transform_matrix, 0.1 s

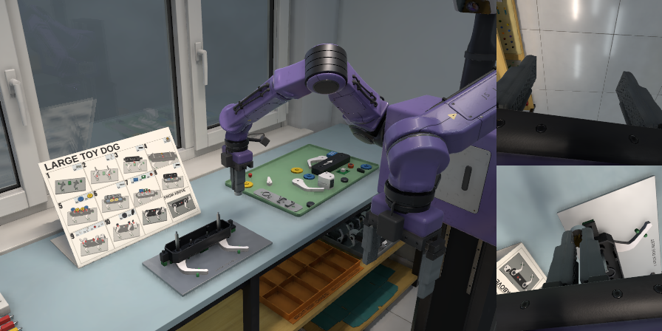R 345 -495 865, -1 -1 -100, 5 100 -1, 10. L 492 151 1017, 0 0 -100, 0 100 0, 94. Base. Camera 1026 476 1461, -54 -73 -41, -80 60 -1
right matrix: -0.999 0.050 -0.014 0.345 0.051 0.999 -0.006 -0.495 0.014 -0.006 -1.000 0.865; gripper: 0.010
left matrix: -1.000 0.000 0.000 0.492 0.000 1.000 0.001 0.151 0.000 0.001 -1.000 1.017; gripper: 0.094
base: 0.000 0.000 0.000

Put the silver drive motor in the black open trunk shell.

right matrix: -0.999 -0.045 -0.002 0.433 -0.045 0.999 -0.004 -0.476 0.002 -0.004 -1.000 0.863; gripper: 0.000
left matrix: -1.000 0.000 0.000 0.492 0.000 1.000 0.000 0.151 0.000 0.000 -1.000 1.017
